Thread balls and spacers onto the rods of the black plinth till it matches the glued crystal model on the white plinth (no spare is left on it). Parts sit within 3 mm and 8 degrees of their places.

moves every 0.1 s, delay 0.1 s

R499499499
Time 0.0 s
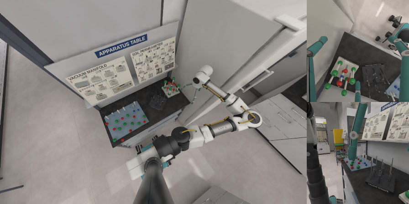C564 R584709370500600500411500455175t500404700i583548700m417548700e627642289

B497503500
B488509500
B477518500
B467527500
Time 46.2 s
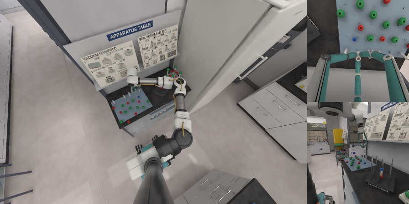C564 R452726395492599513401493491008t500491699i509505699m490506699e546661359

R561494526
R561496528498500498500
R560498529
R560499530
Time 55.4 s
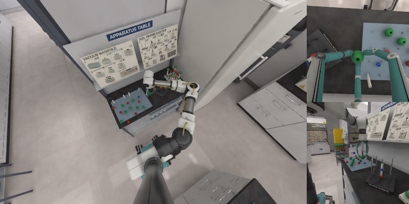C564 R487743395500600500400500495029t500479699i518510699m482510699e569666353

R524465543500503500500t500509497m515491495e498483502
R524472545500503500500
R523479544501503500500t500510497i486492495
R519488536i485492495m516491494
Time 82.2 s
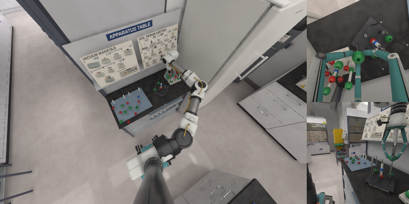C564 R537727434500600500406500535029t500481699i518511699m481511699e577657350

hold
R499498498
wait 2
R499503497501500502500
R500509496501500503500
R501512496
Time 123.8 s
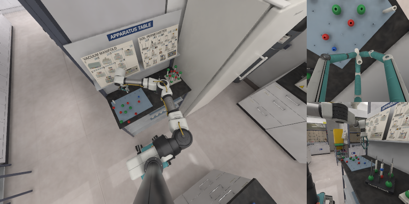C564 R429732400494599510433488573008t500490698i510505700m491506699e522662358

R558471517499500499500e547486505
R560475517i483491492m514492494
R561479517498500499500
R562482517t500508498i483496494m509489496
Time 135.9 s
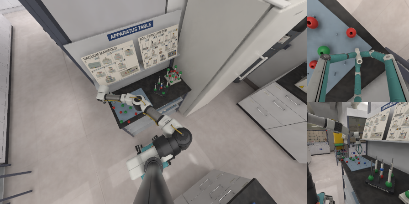C564 R384762377494599510433488573008t500491698i510506699m491505699e471676331

R513464501i485490494
R528467505
R543473508499500500500
R557478511e562492540
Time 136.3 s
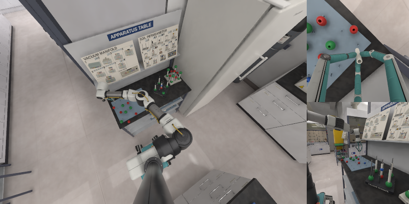C564 R388751378494599511433488573008t500491699i510506699m492505699e480671339

R563481512e564492536
R565482513e564492530
R564482513498500499500i484490493m514493494e562493523
R564482513e561493518
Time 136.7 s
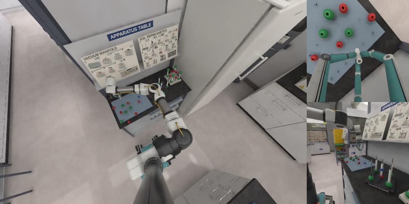C564 R408744382493599511433488573008t500491699i510506699m492505699e503668353

R563483512e558492514
R563484512
R563483512
R564483513499500499500
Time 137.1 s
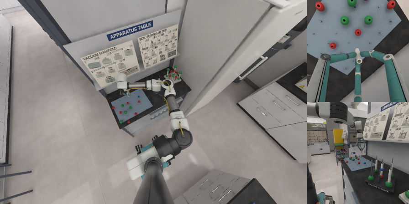C564 R431738387494599510433489573008t500490699i510506699m492505699e525665359

R564482513
R564483513e555491497
R563483513499500499500e554489494
R563482513e551488492
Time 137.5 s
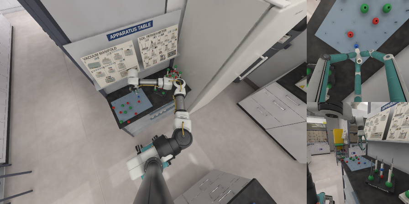C564 R454732393494599509433489573008t500490699i510506699m492505699e546663359

R563483512499500499500m514494495
R563483513499500499500
R564483513
R564484513499501498500
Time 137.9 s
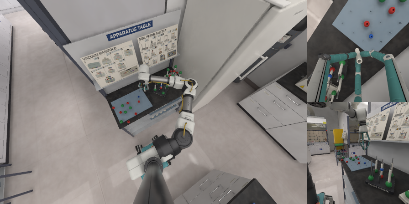C564 R476727398494600508433490573008t500491699i511506699m492505699e565659355

R564485513
R564486512499500499500e541492480
R564487513499500499500
R563489512499500499500
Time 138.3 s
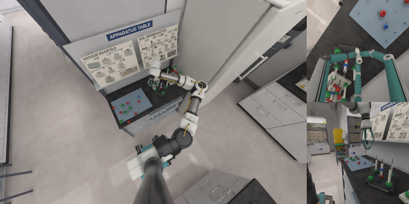C564 R499722403495600507433492574008t500491699i511506699m492505699e580657349

R559492512
R548494509499500499500
R535496507
R519497503
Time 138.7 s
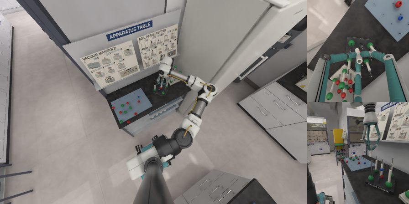C564 R520719408496600506433493574008t500491699i511506699m492505699e591656342

R508498500500500499500
hold
hold
hold
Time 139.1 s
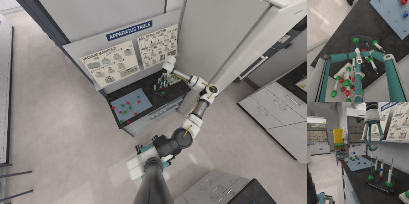C564 R525718409496600506433494574008t500491699i511506699m492505699e593656340

R499499499
R499500499i483491493
R500504499501500501500
R500509499501500503500
R501512499
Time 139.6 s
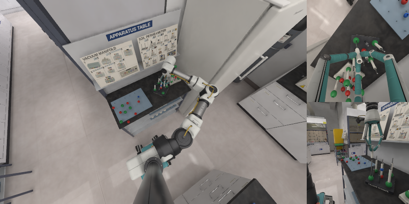C564 R525719409496600506433493574008t500491699i510506699m492505699e593656340

R501512499500500503500
R500513498
R499515498
R499523498
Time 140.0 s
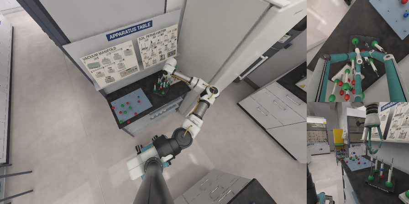C564 R525725409493600506433491574008t500491699i510506699m492505699e595658339

R499532499e501505499
R500540499e500509499
R500543499501500500500e499511500
R499542498e499511500
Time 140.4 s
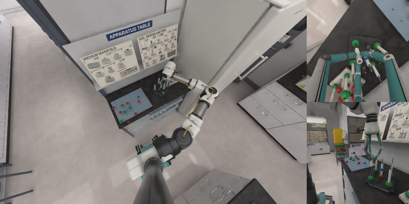C564 R525735410493600506433491574008t500490699i510506699m492505699e595660339

R499539498e498510501
R499528499e498508501
R500519498e499507500
R500509498
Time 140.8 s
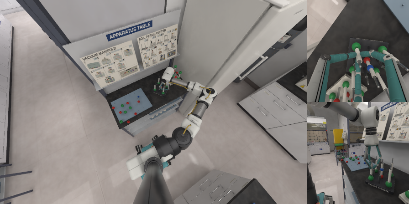C564 R525749409493600506433491574008t500490699i510506699m492505699e594663339

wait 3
R499499499t500505499i491495497m507497498
Rt500499500i500500501m500500501
R499498499i501500500m499500500
R499496499t500499500i501501500m499501500
R499488499t500498500i502501499m498501499
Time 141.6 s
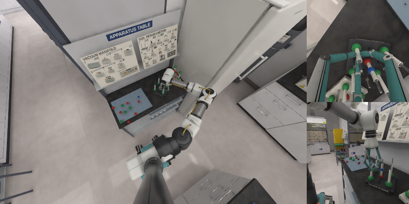C564 R525752410493600507433490574011t500489699i512507700m491506700e594664339

R499476498t500497500m498502500
R500461498t500491500i507504500m492504500
R498451498t500486500i511507500m488507500
R491450495500497499500t500487500i510506500m488507500
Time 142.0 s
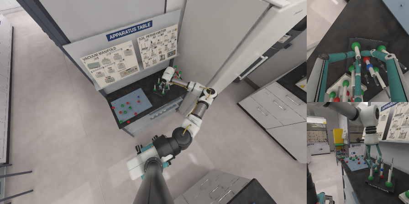C564 R525745409493600507433490574019t500484699i515508699m487508699e595662339

R480456492500492498500i506504500
R465474486499486498500
R454492482499481498500m499500500
R447508479499479497500e472503519
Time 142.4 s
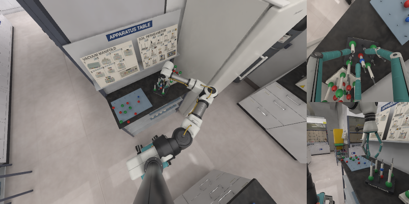C564 R519730407493600506427491568044t500472699i524514699m475515699e592659341

R446514479500478497500e470503519
R445518479500478497500
R446521479500478498500
R446524478500477498500
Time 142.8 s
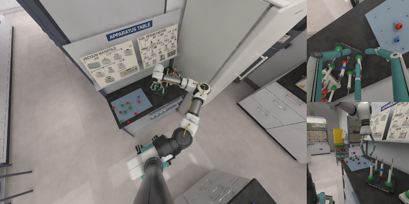C564 R499735399496600504410495543044t500471699i525514699m475514699e578661349

R446526478500477498500
R446529478499478498500
R446530479499478499500
R447531479499478499500e457513511
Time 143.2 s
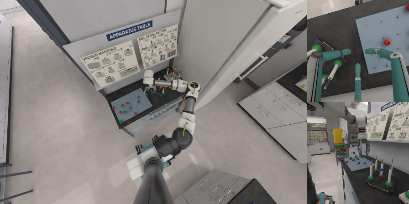C564 R480745392498600502401498517044t500471699i525514699m475514699e563667355

R448531479499478499500
R449530480500479499500
R452529481500480499500
R462526485500486499500
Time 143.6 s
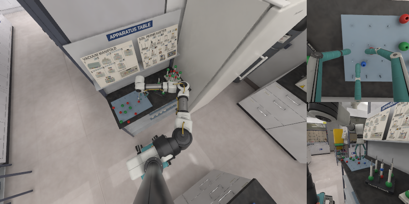C564 R464755386499600500400499493044t500471699i525514699m475514699e551670357

R475520489500492500500
R488512493500496500500
R495505496
hold
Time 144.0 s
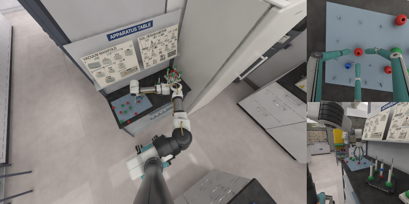C564 R454764381500600500402500479044t500471699i525514699m475514699e541675358

hold
hold
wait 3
R499498500
hold
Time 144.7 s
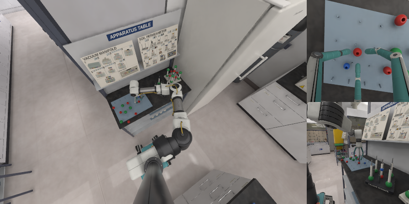C564 R453764381500600500402500479044t500471699i525514699m475514699e541675358

hold
hold
R500508498
R501517498
R501524498
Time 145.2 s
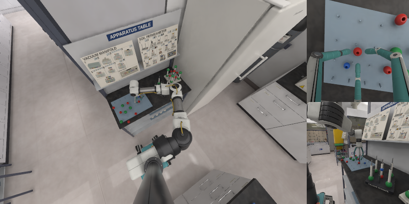C564 R453765382500600500402500479044t500471699i525514699m475514699e540677357

R500523498
R500515498
hold
hold
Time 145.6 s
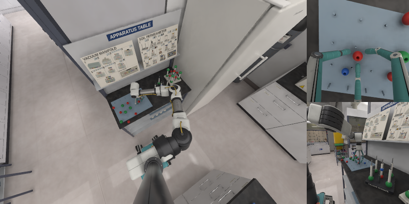C564 R453772381500600500402500479044t500471699i525514699m475514699e539680356

hold
Rt500502500i498498500m502499500
R499499499t500504500i496497500m504498500
Rt500504500
Rt500504500i496498500m504498500
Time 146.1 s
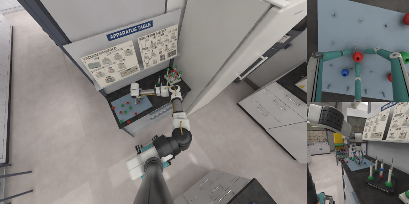C564 R453773382500600500402500479040t500473699i523513699m477513699e540680356

Rt500504500i496498500m504497500
Rt500504500i496498500m504497500
Rt500504500i496498500m504498500
Rt500504500i496498500m504498500
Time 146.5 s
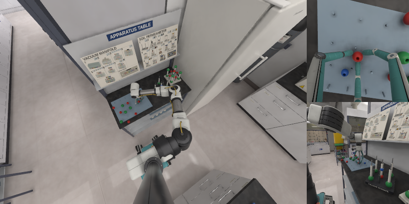C564 R453773382500600500402500479029t500479699i518510699m482510699e539680356

Rt500504500i496497500m504498500
Rt500503499i495497498m504497498
Rt500507497i490494496m510494496
Rt500512496i484491494m516491494
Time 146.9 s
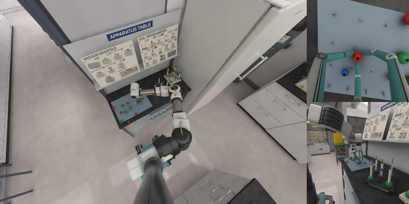C564 R453773382500600500402500479025t500481699i516509700m484509700e539680356

R500497499t500512496
R500490499
R500480499m514491495e505489502
R501471500e504483504
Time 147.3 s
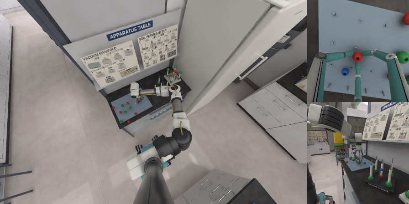C564 R453771382500600500402500479023t500482699i515509699m485509699e540680356

R503465502
R506462505
R510461508500499500500
R516460514500497500500
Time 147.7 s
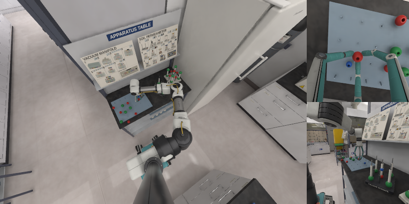C564 R455759383500600500402500479023t500482699i515509699m485509699e542673358

R524458521500496500500
R530459528500496500500
R534461532500496500500
R536464534500495499500
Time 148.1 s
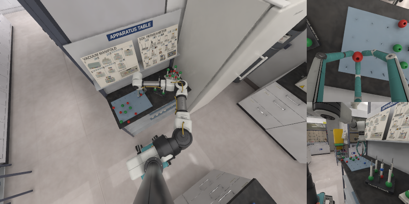C564 R464745392499600500403499474023t500482699i515509699m485509699e549667358

R537465535500495499500i486490494m514490494e518482498
R539468535500495499500e516484498
R539470537500494500500e516486497
R541476537500494499500e513490497
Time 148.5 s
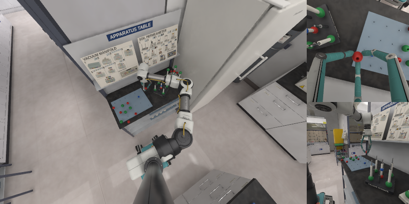C564 R479733406500600500406500467023t500481699i515508699m485509699e557660357

R542480539500494499500e509491498
R543487540500494499500e508494497
R543491541501494500500e503496500
R543496539501494500500e500499501
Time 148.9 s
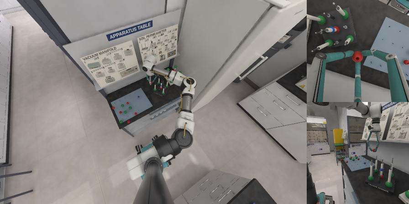C564 R492727419500600499408500461023t500481699i515508699m485509699e559657357

R539498536501495500500e497499501
R531502528501496499500
R522503520501497499500
R512502510
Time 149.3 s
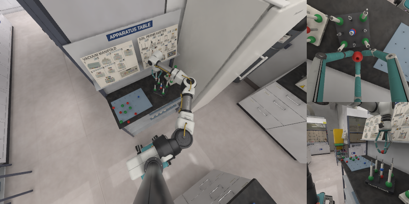C564 R505728432500600499411499455023t500481699i515508699m485509699e559656356

hold
Rt500511497m513490495
hold
hold
